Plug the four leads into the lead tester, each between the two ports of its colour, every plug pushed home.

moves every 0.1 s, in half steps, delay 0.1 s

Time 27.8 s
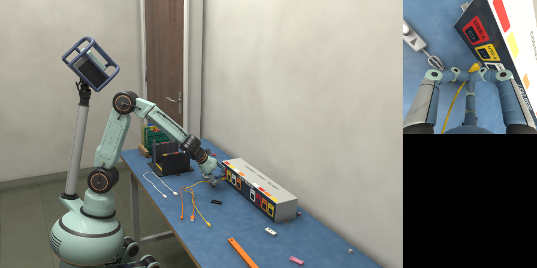C520 R527707661557578527568473432000t500491633i505503632m493506634e418614657

R510504516507504498500
R505502510
R503500503501500498500
hold
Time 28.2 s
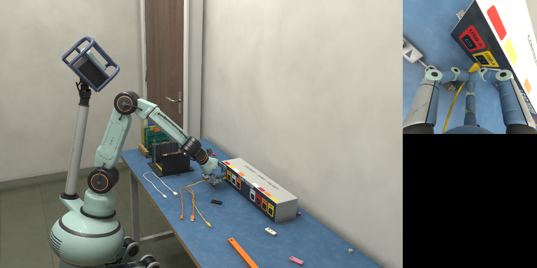C520 R528708663559576528566475430000t500491633i505503632m493506634e419614657

hold
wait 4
R502500501
R506500502
R508500502502498501500
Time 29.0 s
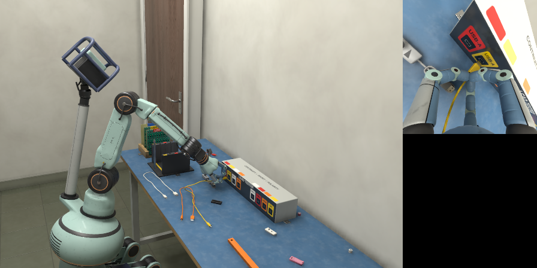C520 R529708663559576528566474430000t500491633i505503632m493506634e420614657

R509500505
R509500505500500500500
R509500505
Rt500514489i484491486m518488483
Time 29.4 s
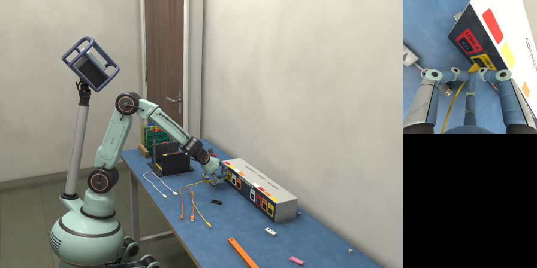C520 R530708664558576529567475430000t500491633i505503632m493506634e421615657

Rt500516487i482490483m520487480
Rt500517486i480489481m521486478
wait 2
R510500503t500520483i477487476m525484472
R515502507t500521482i477487475m525484471
R518502510i476487474
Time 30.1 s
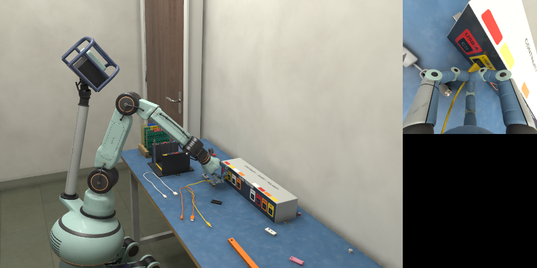C520 R531708664558576529567475430000t500491633i505503631m493506634e422615657

R520502510
R515500507
hold
hold
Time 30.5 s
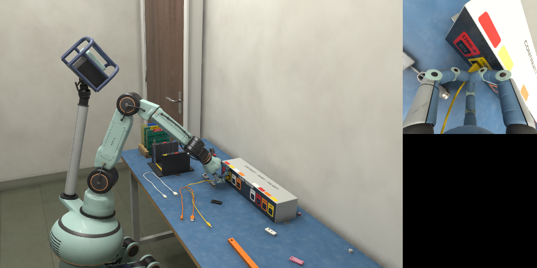C520 R532708665558576529567475430000t500491633i505503631m493506634e423615657

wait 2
R506500502
R499500498
Rm526484470
R498500499
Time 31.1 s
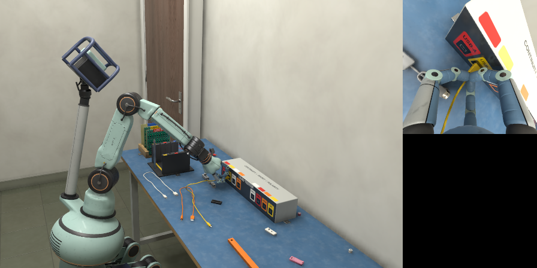C520 R532708665559576529567475430000t500492633i505503632m493506634e422615657

Rt500521481
Rm526483470
hold
Rt500515487i482490482m520487479
Rt500503494i496498494m506495491
Rt500494499i507504500m495501498
Rt500492500i509505501m493502499
Rt500492501m492502501
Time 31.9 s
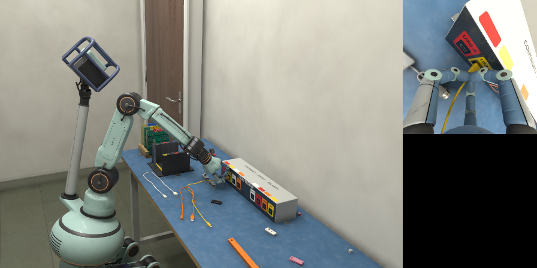C520 R532708664559576529567475430004t500489632i507504630m492506631e422615657

R500500500t500497501i504503502m496502501
hold
Rt500501500
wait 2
R483480493t500496500i504502500m497502500
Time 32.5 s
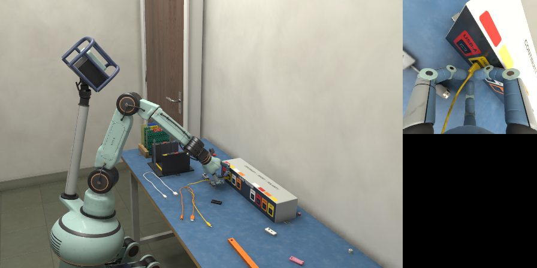C520 R531708664558576529567475430016t500484633i513508633m486508633e422615657

R467458484
R458442479496502505500
R458436481495504511500
R466442481492510520500
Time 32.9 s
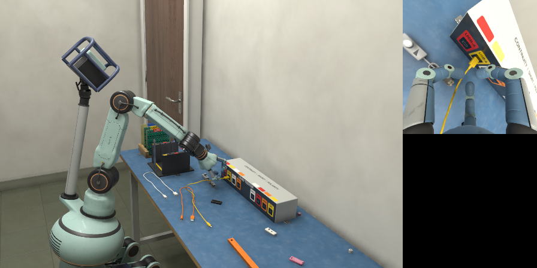C520 R524698661557577527567475430023t500481633i517510633m483510633e410612658

R473452477488518532500
R479462460485526543500
R481468438484536552500
R485476420488544555500
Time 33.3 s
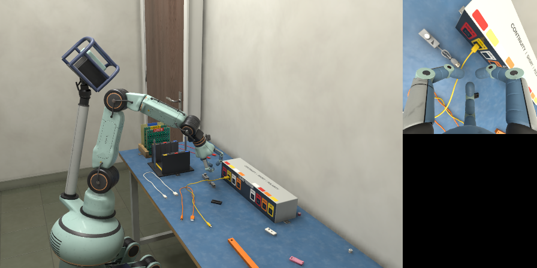C520 R518688653538592512561485422024t500480633i517510633m483510633e412612658

R487484410491550551500
R487490404497556543500
R486494395500562534500
R486498389500564515500
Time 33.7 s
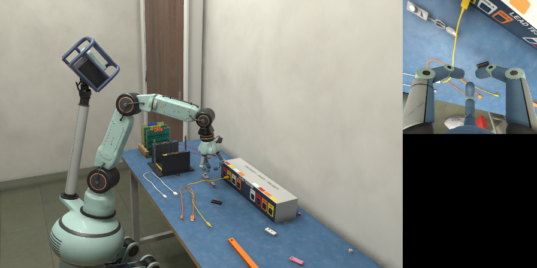C520 R514685633506600500528498404024t500480633i517510633m483510633e428617652

R486502389495566494500
R483506390486564479500
R483512397475558472500
R482524401464552468500
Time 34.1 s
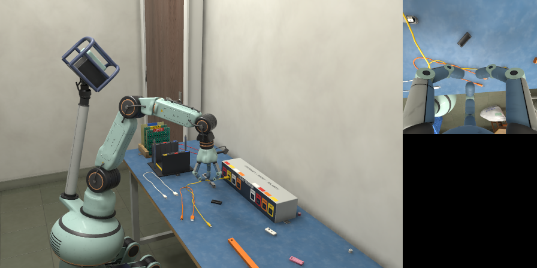C520 R511686608511599491480494402024t500480633i517510633m483510633e425615650

R485538406457548468500
R489558428461534476500
R493574448468522482500
R496572465480512490500
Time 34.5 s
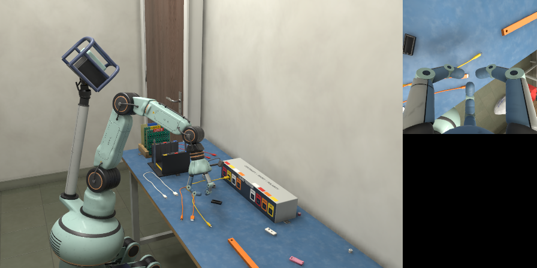C520 R508696589523589461448477418024t500480633i517510633m483510633e421614652

R498556480
R498534491
hold
hold
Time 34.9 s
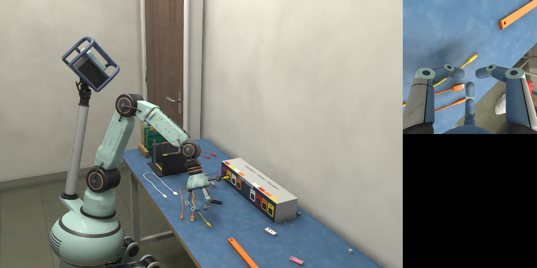C520 R508706585524586455444474421024t500480633i517510633m483510633e424615650

hold
hold
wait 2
R514522490500498500500
R526544477498496499500
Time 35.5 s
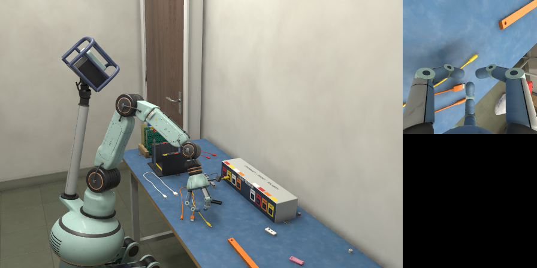C520 R509707584525586455445474421024t500480633i517510633m483510633e426616649

R525544472
R516534476
R507524485501500498500
R502518494
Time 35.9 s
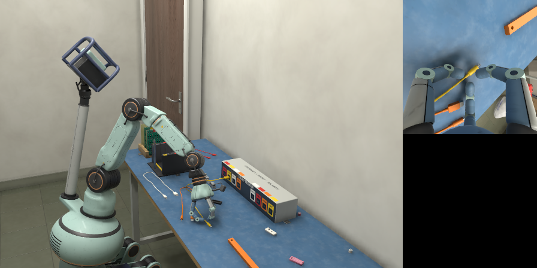C520 R513715579525586455446474420024t500480633i517510633m483510633e433618645

R500514500
R499512502
hold
R498510499t500498501m498499501
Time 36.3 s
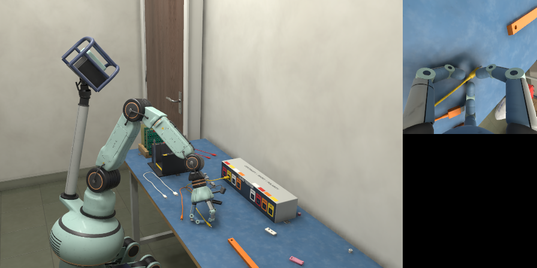C520 R513717579526586455445475420022t500482632i517510633m484511632e433619645

hold
Rt500497502
Rt500503502i495497500m502496501
Rm503496501
Rt500504501
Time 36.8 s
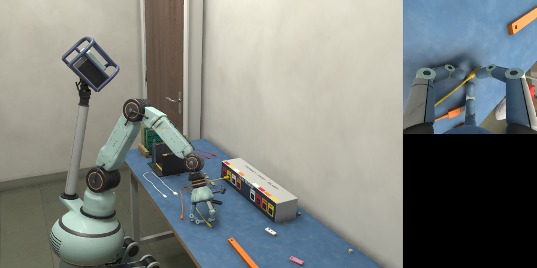C520 R513717579526586456445475420019t500483632i515509633m485510632e433619645

Rt500504500i495497499m504497500
Rt500504500i495497500m504497500
Rt500504500m504497500
Rt500504500i501500500m500499500
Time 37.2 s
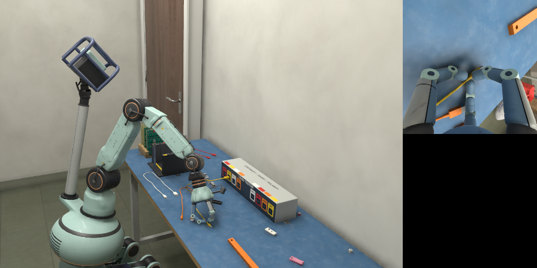C520 R513717579526586455445475420009t500488632i511506632m490507633e433619645

Rt500504500i501501500
Rt500504500
Rt500504500
Rt500502499i497498499m503497498
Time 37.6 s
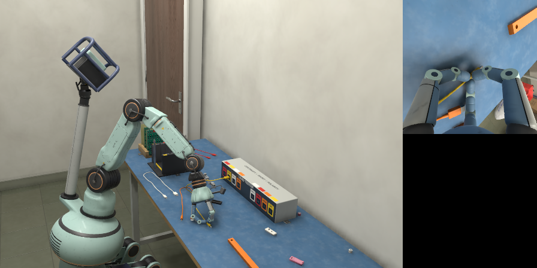C520 R513717579526585455446474420006t500493633i512507632m491507632e433619645

Rt500503498i495497498m504496497
Rm505495497
Rt500504497i495497498m505495496
Ri496498498m506495496
R501508498t500505496i496498498m507494495
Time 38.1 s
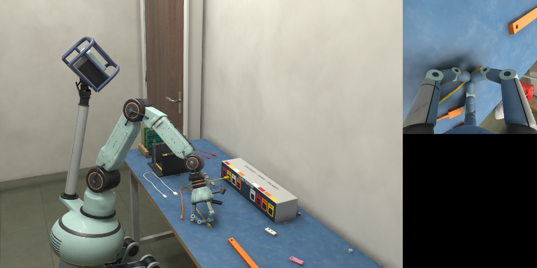C520 R513717579526585455446474420002t500493633i508504629m491507632e433619645

Rt500506496i496498498m507493494
hold
Rt500507495i495497497m508492493
Ri494496497m509492493
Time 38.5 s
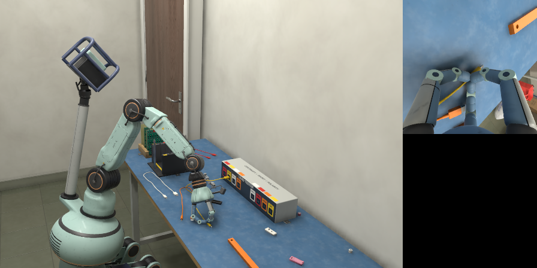C520 R513717579526586455446474420002t500493632i507505629m492508632e433619645

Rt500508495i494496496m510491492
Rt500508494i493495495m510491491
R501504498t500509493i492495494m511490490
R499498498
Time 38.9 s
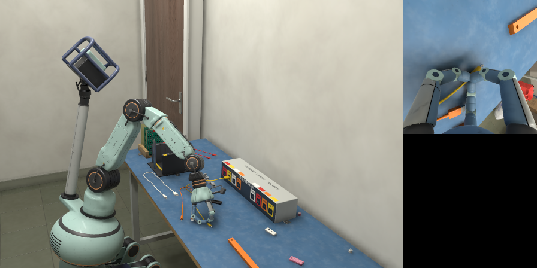C520 R513717579526586455446474420001t500493632i507504629m493508632e433619645

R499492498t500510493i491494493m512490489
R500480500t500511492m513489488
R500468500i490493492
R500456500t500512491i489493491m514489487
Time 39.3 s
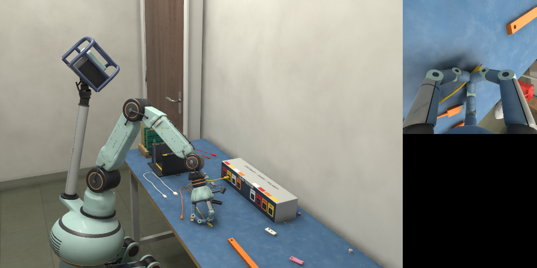C520 R513714579526586455445474420001t500493632i507504630m493507633e432618646

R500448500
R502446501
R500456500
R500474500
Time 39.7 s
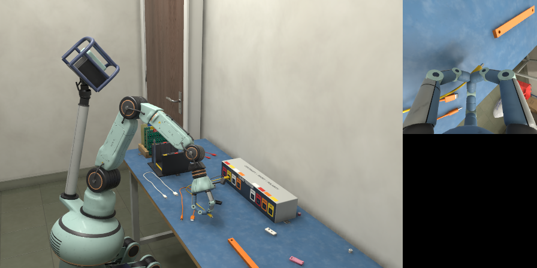C520 R513703579526586455445474420000t500494632i507504630m493507633e428616647

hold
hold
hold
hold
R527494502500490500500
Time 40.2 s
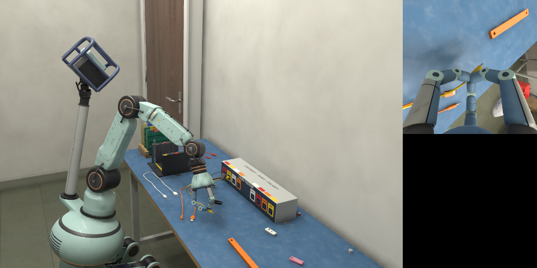C520 R513701579526585455445474420000t500494632i507504630m493507633e427616648

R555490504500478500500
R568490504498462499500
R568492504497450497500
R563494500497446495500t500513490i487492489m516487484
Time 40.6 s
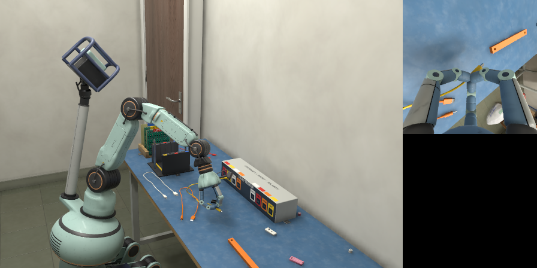C520 R525699580535585461464473411000t500494632i507504630m493507633e432618644

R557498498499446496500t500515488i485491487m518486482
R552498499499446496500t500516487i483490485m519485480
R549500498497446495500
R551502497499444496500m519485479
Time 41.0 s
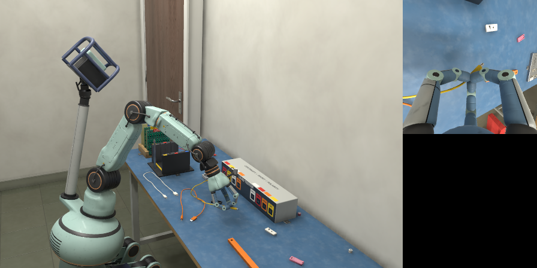C520 R538699581550584477501473404000t500494633i506504630m493507633e437621639

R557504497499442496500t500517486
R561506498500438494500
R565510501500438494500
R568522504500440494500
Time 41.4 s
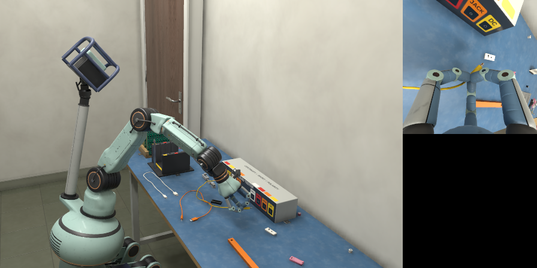C520 R551700581557582501542471414000t500494633i506505630m493507633e448630627

R569536508501444496500i483489484m520485479
R557542513501464496500
R540540514501484498500
R520522510t500516488i484490486m518486481
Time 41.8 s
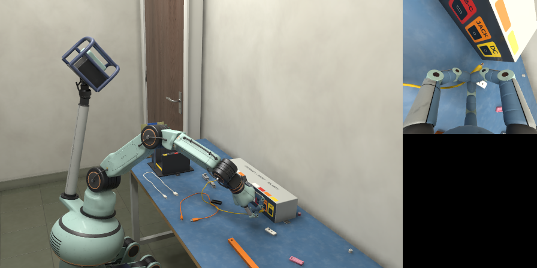C520 R564707584556581520567470432000t500494633i506505630m494507633e458643618

Rt500513490i488492490m514488485
hold
Rt500513490m515488485
hold
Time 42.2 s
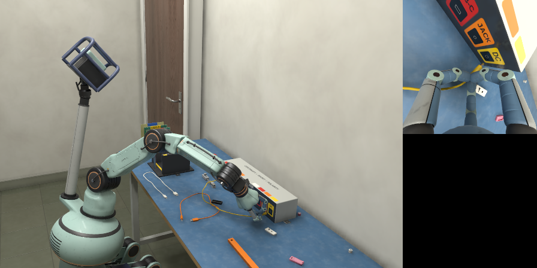C520 R566709585556581520568470433000t500494633i506505631m494508634e459644618

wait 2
R503500503
R508498509499498502500
R512498510499498504500
R510500509499498504500
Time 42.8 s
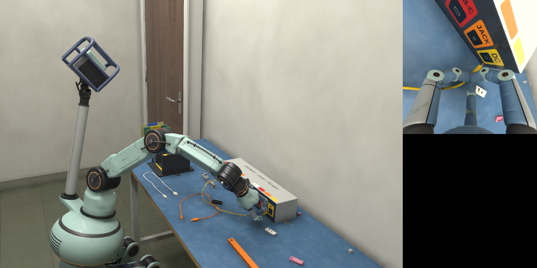C520 R567709586555581520569471433000t500494633i506505631m494508634e460645618

R510500507
R510498507
R511498505
R507498504
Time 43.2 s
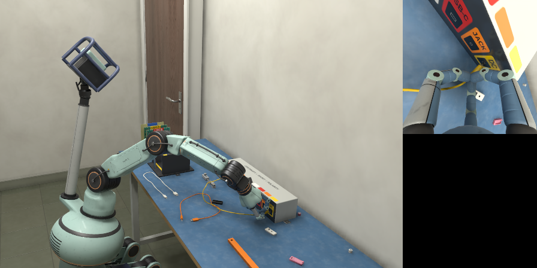C520 R569709587553582520569471434000t500494633i506505631m493508634e461646618

R505498504i487492489m516487484
Rt500515488i485491487m518486482
Rt500517486i483490484m519485479
Ri483489483m520485478
